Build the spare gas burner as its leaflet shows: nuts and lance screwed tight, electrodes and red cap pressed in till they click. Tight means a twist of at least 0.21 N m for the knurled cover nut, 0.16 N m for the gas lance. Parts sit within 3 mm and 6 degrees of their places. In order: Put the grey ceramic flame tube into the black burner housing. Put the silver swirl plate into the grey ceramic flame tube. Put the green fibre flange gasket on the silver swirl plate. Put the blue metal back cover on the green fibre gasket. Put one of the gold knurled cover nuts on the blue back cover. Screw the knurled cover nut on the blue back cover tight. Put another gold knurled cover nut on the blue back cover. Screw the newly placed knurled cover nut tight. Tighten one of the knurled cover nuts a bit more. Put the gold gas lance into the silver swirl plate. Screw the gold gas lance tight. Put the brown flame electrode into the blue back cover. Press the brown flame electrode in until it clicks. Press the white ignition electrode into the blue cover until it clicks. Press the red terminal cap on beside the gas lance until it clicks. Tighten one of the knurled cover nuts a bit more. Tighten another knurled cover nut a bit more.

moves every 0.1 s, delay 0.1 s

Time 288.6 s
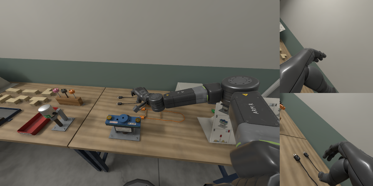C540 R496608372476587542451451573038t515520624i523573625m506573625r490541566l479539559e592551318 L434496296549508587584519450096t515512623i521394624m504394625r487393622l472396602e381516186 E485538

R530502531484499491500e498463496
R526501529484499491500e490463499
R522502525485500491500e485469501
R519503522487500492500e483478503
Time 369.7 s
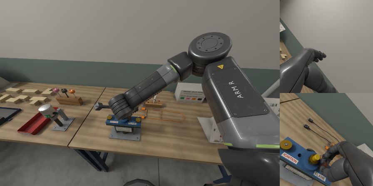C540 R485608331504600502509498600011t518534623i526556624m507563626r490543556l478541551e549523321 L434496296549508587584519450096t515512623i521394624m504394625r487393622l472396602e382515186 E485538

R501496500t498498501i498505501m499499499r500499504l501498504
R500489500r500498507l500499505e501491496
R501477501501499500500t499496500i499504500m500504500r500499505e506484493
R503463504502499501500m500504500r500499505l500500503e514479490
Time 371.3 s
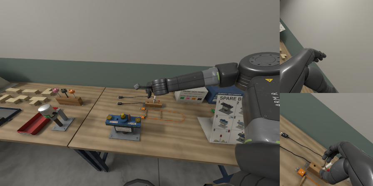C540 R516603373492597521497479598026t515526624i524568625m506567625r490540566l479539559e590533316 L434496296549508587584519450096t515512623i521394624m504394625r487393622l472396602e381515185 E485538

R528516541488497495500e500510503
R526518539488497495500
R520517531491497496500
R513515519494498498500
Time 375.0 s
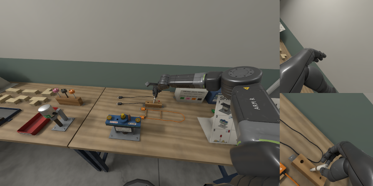C540 R531623394500600500491500600011t515531624i524557625m507557626r490540566l479539559e588546320 L434496296549508587584519450096t515512623i521394624m504394625r487393622l472396602e381515185 E485538

Ri500496500
Ri500495500
Rt500508498i499497498m500495498r500500499
Rt501515495i498495497m499492496r500500497l500501498
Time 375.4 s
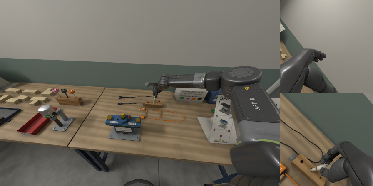C540 R531624394500600500491500600009t515531624i524552626m507558626r490540566l479539559e588546320 L434496296549508587584519450096t515512623i521394624m504394625r487393622l472396602e381515185 E485538

Rt502521493i498493496m499489495l501500497
Rt501518494r500500497
Rr500500497l501500498
Rm499488494r500500497l500500498
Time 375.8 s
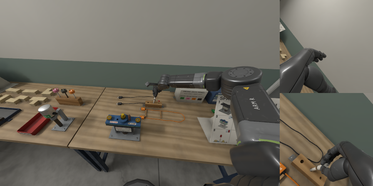C540 R531624394500600500491500600002t516536623i523549623m506557625r490540563l479539556e588546320 L434496296549508587584519450096t515512623i521394624m504394625r487393622l472396602e381515185 E485538

Rr500500497l500500498
Rt500516494r500500497l500500498
R500498500
R500491500t499515494i499497499m500487494r499501498l500501498e500494499
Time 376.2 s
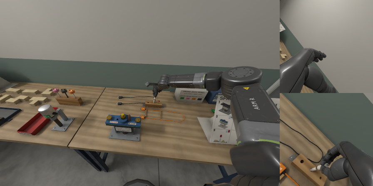C540 R531624394500600500491500600001t517537623i523548623m505557625r491540559l479539554e588546320 L434496296549508587584519450096t515512623i521394624m504394625r487393622l472396602e381515185 E485538

R500482500e501490498
R500472500e503486496
R499466498r500501499l500501499e504485495
R492464492e502482495
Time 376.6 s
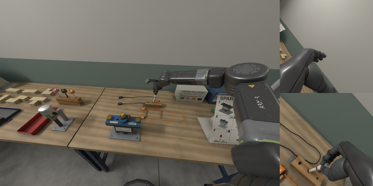C540 R531615394500600500491500600001t517537623i523549624m505557626r490540558l479540552e588542319 L434496296549508587584519450096t515512623i521394624m504394625r487393622l472396602e381515185 E485538

R485466485501499499500
R476469477t498515495r500501499l500501499
R470474472501498498500
R464477467501497498500e488483500
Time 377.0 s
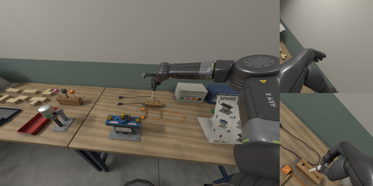C539 R522601385501600501490499599001t516537623i523549623m505557626r490542556l478542551e588534317 L434496296549508587584519450096t515512623i521394624m504394625r487393622l472396602e381515185 E485538

R462480465501497498500t497515494m500486493r500501499e484482501
R461482463501497498500e481481501
R461481464502497498500e477481502
R460481463502497498500e474482502
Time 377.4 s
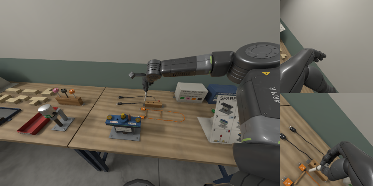C540 R506593370504600504485496599001t516537623i523548623m506557626r490543556l478542551e580526317 L434496296549508587584519450096t515512623i521394624m504394625r487393622l472396602e381515185 E485538

R460481463501497498500e472482502
R461483463501497498500i499498499e469482501
R461482464501497498500e466481499
R461482464501497498500e464482497
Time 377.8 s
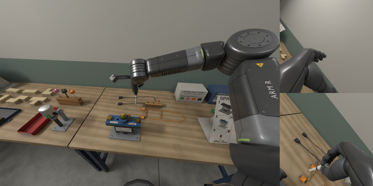C539 R491587356506600507481494598001t516537623i523548623m506557626r490543556l478542551e571520318 L434496296549508587584519450096t515512623i521394624m504394625r487393622l472396602e381515185 E485538

R461482463501497498500e462483495
R462486463501497498500e461485494
R463493465501497498500e459489494
R468507470501497499500e461496497
